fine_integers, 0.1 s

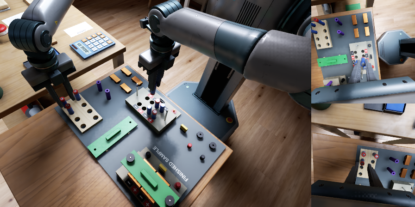R 762 -205 105, 0 1 -100, -100 -3 0, 34. L 503 -29 156, -1 -6 -100, -100 -3 1, 17. Camera 825 264 662, -44 -37 -82, -73 68 8
76197,-20466,10510,-22542,21770,142,3384,50287,-2883,15621,22196,-21530,603,1684

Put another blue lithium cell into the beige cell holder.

76290,-20574,9863,-22611,21839,-2,3384,50088,-3284,14646,22535,-21853,-61,0
